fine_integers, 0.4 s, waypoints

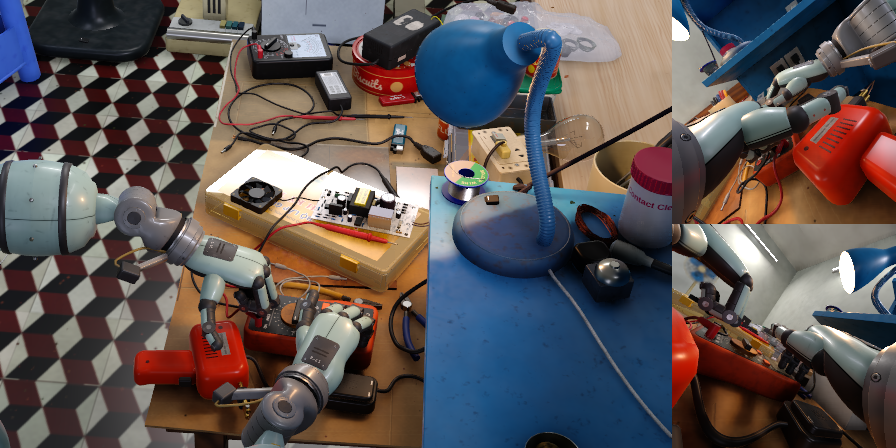R 659 40 36, 67 27 -69, 66 22 72, 0, tips 65 90 85, 23 60 117, 5 63 123, -12 58 117. L 599 138 32, 21 -28 -94, -58 74 -35, 0, tips 113 -35 63, 21 -42 63, 7 -45 66, -10 -38 59. Camera -59 -654 1029, 55 55 -62, 74 -67 6
65938,4007,3564,14736,20885,9145,0,6486,9017,8508,2257,6041,11706,498,6267,12332,-1205,5765,11725,59901,13819,3178,-9797,28294,-5110,0,11286,-3521,6280,2107,-4240,6320,688,-4517,6591,-992,-3782,5899

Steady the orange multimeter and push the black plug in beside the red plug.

65979,3919,3016,14833,20947,9093,11,6586,9017,8608,2231,6096,11709,502,6079,12288,-1245,5627,11718,59866,13877,3738,-9798,28310,-5110,0,11289,-3518,6273,2104,-4235,6322,588,-4117,6391,-990,-3808,5953
